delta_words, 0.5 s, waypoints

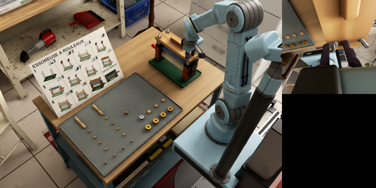R 235 969 1012, 0 100 0, 74 0 67, 33. Base. Camera 1168, 0 78 62, 100 0 0

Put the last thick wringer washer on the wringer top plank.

R left 8 up 34 near 8 tipaway 0
